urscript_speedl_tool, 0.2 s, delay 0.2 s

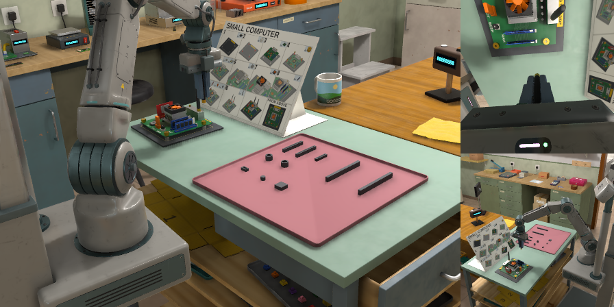R -104 487 1501, 0 100 0, 81 0 58, 10. Base. Camera 626, -2 41 91, 100 6 0

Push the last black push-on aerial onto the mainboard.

speedl(in_tool([0.236, 0.068, -0.029, 0.00, 0.00, 0.00]), a=5)
rq_move(255)
set_base([0.000, 0.000, 0.00])
